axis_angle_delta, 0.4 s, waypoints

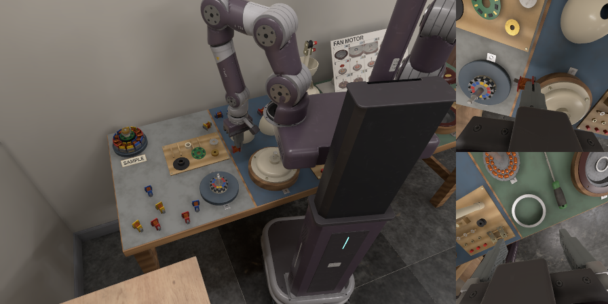R 233 -333 247, 0 0 -100, 0 -100 0, 94. L 164 321 123, 1 -1 -100, 40 -92 1, 2. Base. Camera -665 403 967, 68 -3 -73, -8 -100 -3

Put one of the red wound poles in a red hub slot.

right position: -0.1 0.0 0.0; rotation: -0.90 -0.44 -0.01 0.1
left position: -9.7 2.5 -1.7; rotation: 0.10 0.08 -0.99 8.1; gripper: 0.0
base: 0.0 0.0 0.0
